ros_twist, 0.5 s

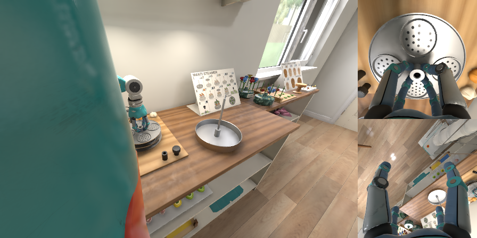R 412 -73 505, 0 0 -100, 0 100 0, 126, tips 0 -73 123, 72 0 123, 0 72 123, -72 0 123. L 196 589 76, -1 0 -100, -71 71 1, 22, tips 0 18 123, 19 0 123, 0 -18 123, -17 0 123. Base. Head 60 32. Camera 120 78 428, 42 74 -53, 87 -50 0

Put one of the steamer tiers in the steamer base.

right_twist: {linear: {x: 0.000, y: 0.000, z: 0.000}, angular: {x: 0.00, y: 0.00, z: 0.00}}
right_gripper: {position: 0.126}
right_thumb: {thumb_x: 0.000, thumb_y: 0.000, thumb_z: 0.000}
right_index: {index_x: 0.000, index_y: 0.000, index_z: 0.000}
right_middle: {middle_x: 0.000, middle_y: 0.000, middle_z: 0.000}
right_ring: {ring_x: 0.000, ring_y: 0.000, ring_z: 0.000}
left_twist: {linear: {x: 0.058, y: -0.008, z: 0.121}, angular: {x: 0.00, y: 0.00, z: -0.24}}
left_gripper: {position: 0.007}
left_thumb: {thumb_x: 0.000, thumb_y: -0.003, thumb_z: -0.002}
left_index: {index_x: -0.002, index_y: 0.000, index_z: -0.001}
left_middle: {middle_x: 0.000, middle_y: 0.005, middle_z: -0.001}
left_ring: {ring_x: 0.003, ring_y: 0.000, ring_z: -0.001}
cmd_vel: {linear: {x: 0.000, y: 0.000}, angular: {z: 0.000}}
head: {pan: 0.00, tilt: 0.00}
